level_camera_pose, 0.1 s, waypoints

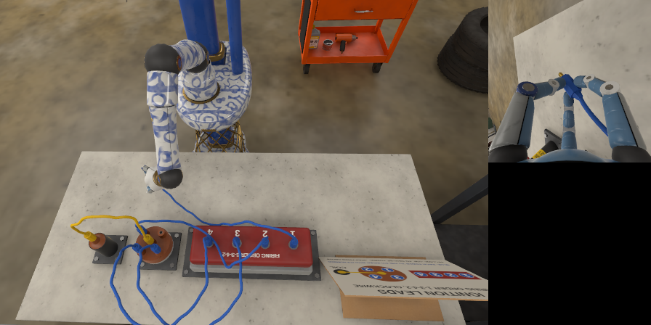R -381 941 515, -53 76 39, 57 65 -49, 18, tips 0 -16 145, 16 7 145, -16 7 145. Base. Camera 1014, -3 85 52, 100 3 0
R405735379447576539557565451018t500500500i500500500m500500500 B500500500

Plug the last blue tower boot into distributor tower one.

R407722376461588527556545430002t500506497i479493488m520494489
